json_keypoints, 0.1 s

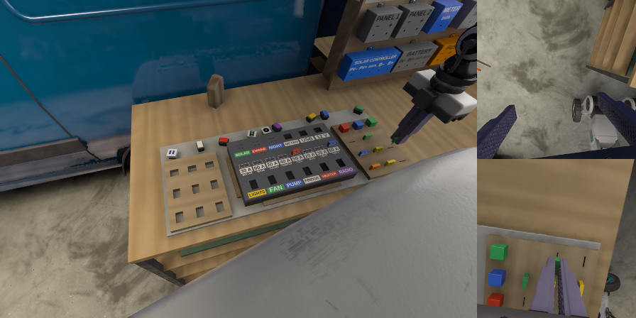R 279 -615 65, 0 0 -100, -98 21 0, 6. L 349 400 276, 0 0 -100, 20 -98 0, 128. Base. Head -28 54. Camera 135 -35 505, 53 -28 -80, -47 -88 0
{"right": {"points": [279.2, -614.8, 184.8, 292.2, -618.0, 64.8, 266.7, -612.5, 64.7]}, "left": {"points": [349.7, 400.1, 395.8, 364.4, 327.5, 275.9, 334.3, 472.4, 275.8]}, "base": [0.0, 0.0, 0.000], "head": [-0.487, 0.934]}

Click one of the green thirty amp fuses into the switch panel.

{"right": {"points": [288.5, -593.7, 221.7, 298.3, -596.2, 101.8, 278.7, -591.9, 101.7]}, "left": {"points": [349.7, 400.2, 395.7, 364.4, 327.6, 275.8, 334.3, 472.5, 275.7]}, "head": [-0.488, 0.933]}
